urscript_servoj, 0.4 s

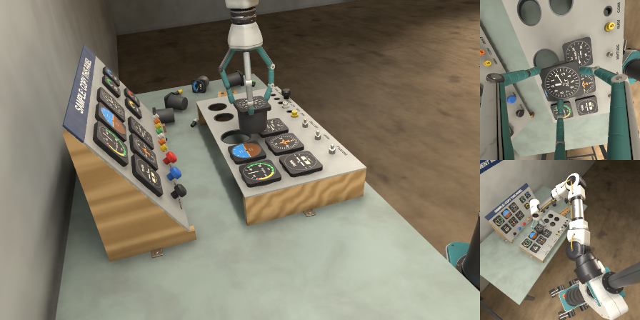R joints 48 123 -91 112 100 -48 -95, 119 -714 994, 1 0 -100, 17 99 0, 89, tips 0 -51 199, 43 26 199, -44 26 199. Torso joints 511. Base. Camera 988 -411 1392, -79 -31 -53, -32 94 -8
servoj([0.8407, 2.1479, -1.5872, 1.9498, 1.7386, -0.8347, -1.6639])
rq_move(125)
set_thumb([0.000, -0.051, 0.199])
set_index([0.043, 0.026, 0.199])
set_middle([-0.044, 0.026, 0.199])
set_torso([0.511])
set_base([0.000, 0.000, 0.0000])

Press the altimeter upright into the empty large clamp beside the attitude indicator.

servoj([0.8654, 2.0535, -1.6339, 1.7429, 1.8111, -0.8398, -1.8078])
rq_move(146)
set_thumb([0.000, -0.022, 0.195])
set_index([0.010, 0.001, 0.191])
set_middle([-0.010, 0.000, 0.191])
